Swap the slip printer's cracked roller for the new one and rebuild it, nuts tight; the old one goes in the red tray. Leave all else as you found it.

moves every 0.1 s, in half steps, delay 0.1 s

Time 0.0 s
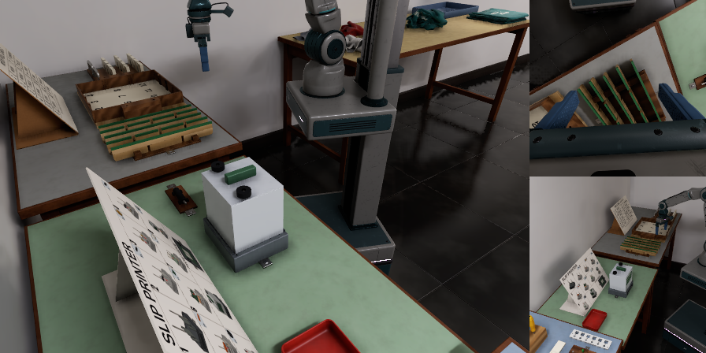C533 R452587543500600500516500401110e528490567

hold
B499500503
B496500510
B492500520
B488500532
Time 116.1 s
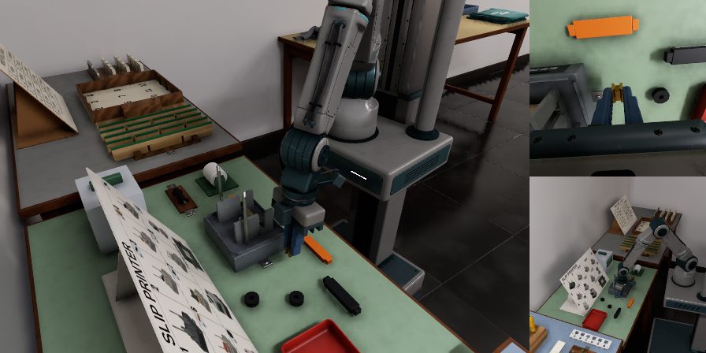C533 R512642390492600495553500415014e545510433

R507538493
R500518500497500499500
hold
hold
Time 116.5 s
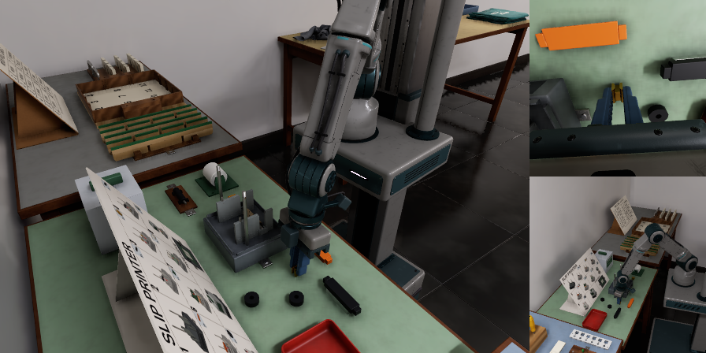C533 R515651387492600495552500415014e544516427

hold
R500500500500500500517
hold
hold
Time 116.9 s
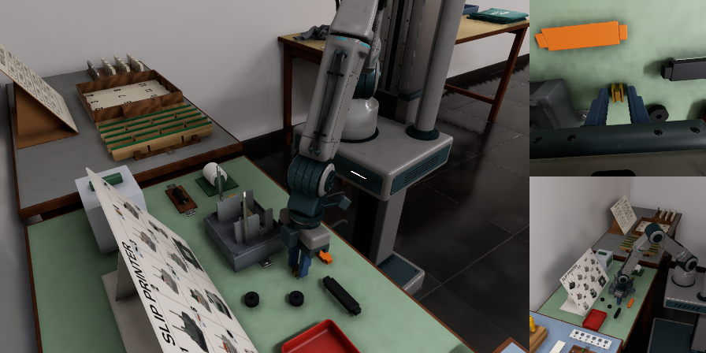C533 R515651387492600495552500415031e544516427

hold
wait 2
R499470503503480501500
R498438504503458501500
R494414509504442499500
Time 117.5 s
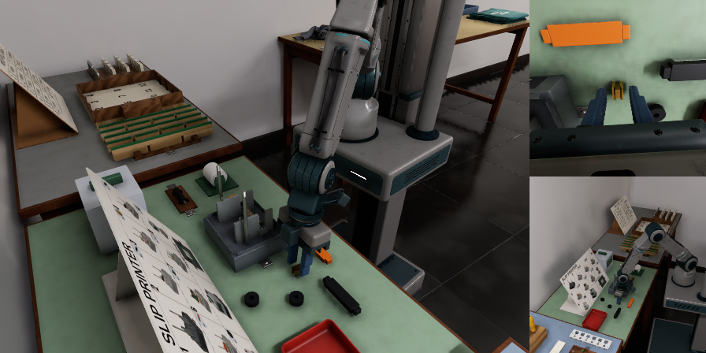C533 R515647387492600495559501420031e544515428

R490412514506434498500
R485416520506430498500e485452568
R477422527504430499500
R470436537504432499500
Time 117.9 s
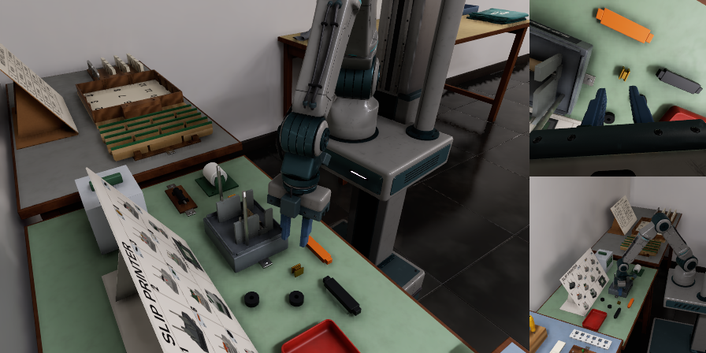C533 R512630390495600495589502454031e541504442

R461450546506432498503
R451468560506430498500
R440482569504430499500
R436496577504430499500
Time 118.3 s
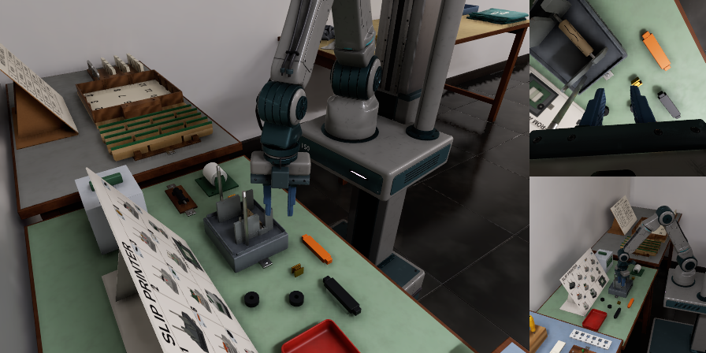C533 R504621400498600497600502502034e536498454

R436506577506432498500
R447516565506438498500
R459522547504448499500
R480516523503468501500
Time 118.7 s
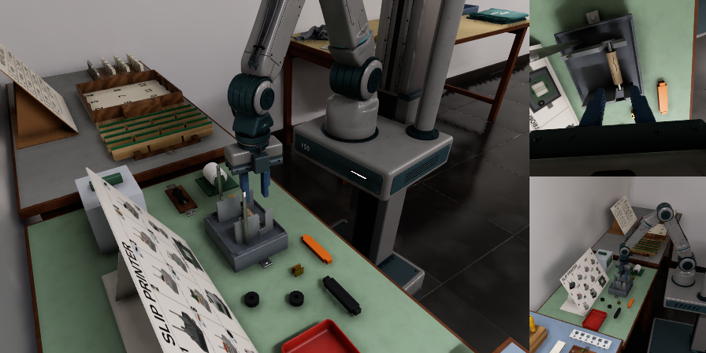C533 R492622414500600499589500545034e528498462

R492508510
hold
R500500500
hold
hold
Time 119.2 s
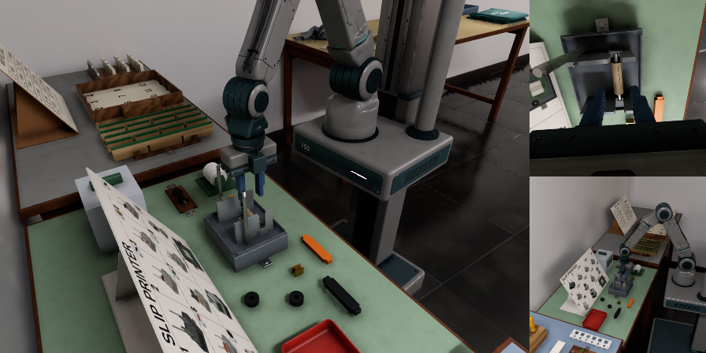C533 R490624417500600500585500553034e525498463

R502532499
R501564497
R499584498
R497576499
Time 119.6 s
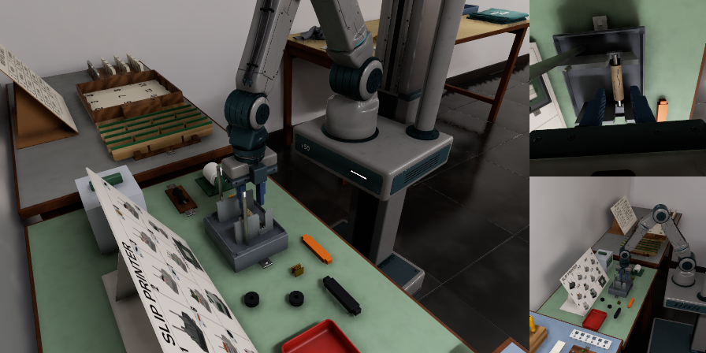C533 R490632416500600500585500553034e522501459

R501548502
hold
hold
hold
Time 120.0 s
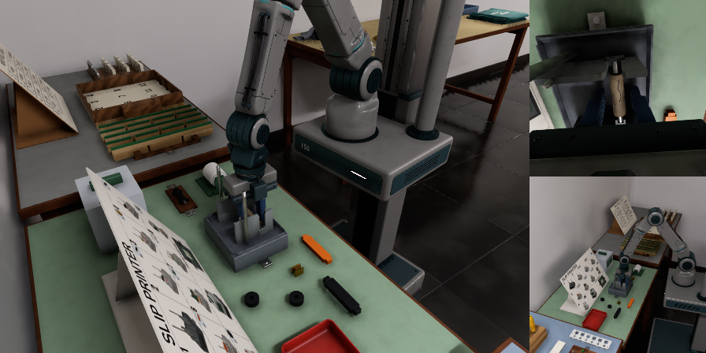C533 R490640416500600500585500553034e517506454

R500500500500500500466
hold
hold
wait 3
R500476500
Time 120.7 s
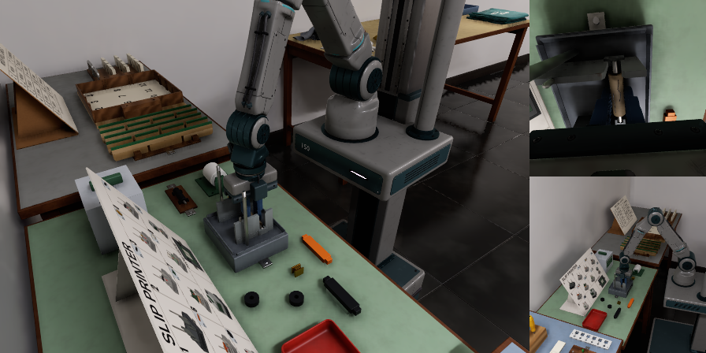C533 R490640416500600500585500553016e517506454

R500450500
R500430500
R502428499
R513428484
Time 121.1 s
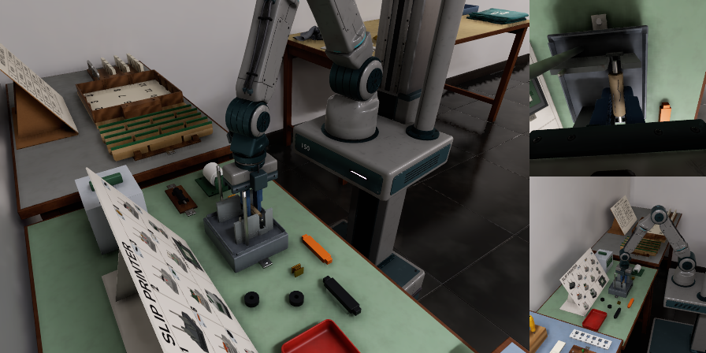C533 R490632416500600500585500553016e521502458

R531432467
R555452441
R571478423
R579502413
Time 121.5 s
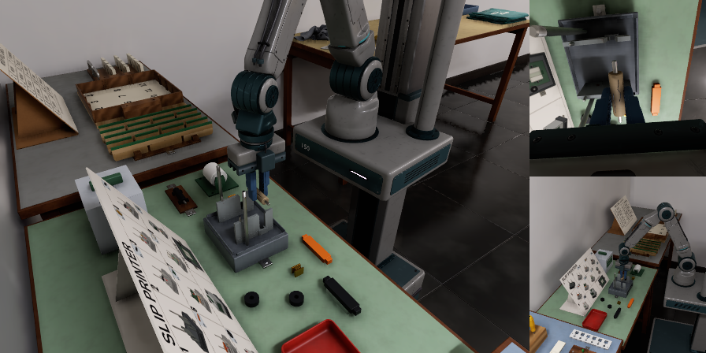C533 R496619410500600500585500553016e529497462

R579514410
R574518406499502498500e522526437
R568520401e522532432
R559522395e515538429
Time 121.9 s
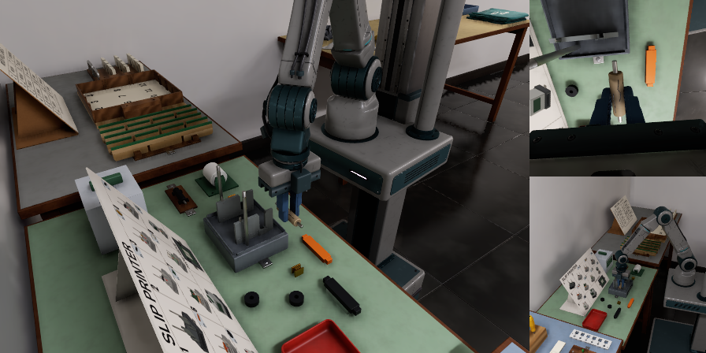C533 R512621392500600501585500553016e534501451

R548522393498500501500
R536522389
R527522386
R517522382
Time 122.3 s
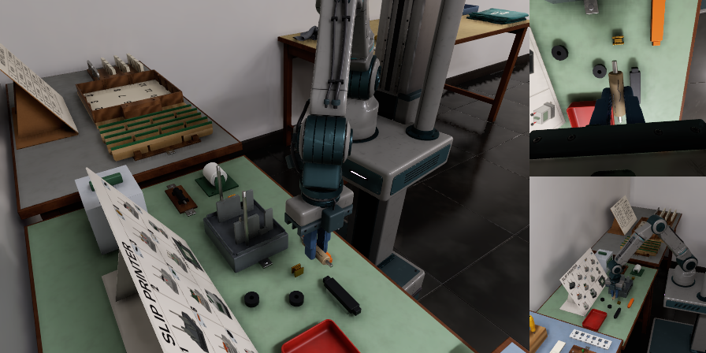C533 R522625370500600500585500552016e536510437

R509522381
R504524381
R502526385
R501532405
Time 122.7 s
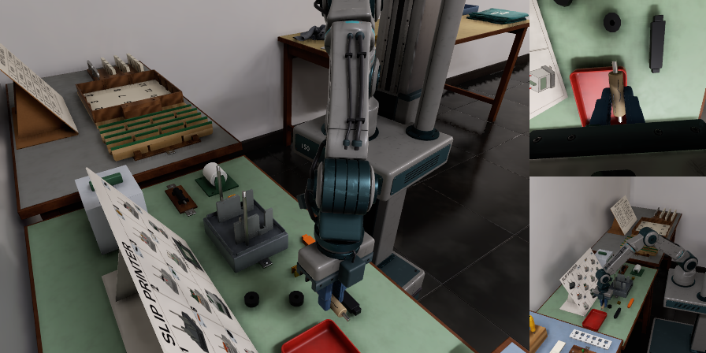C533 R525630347500600501585500552016e536525421

R501534430
R499522462
R498508487
R499498498
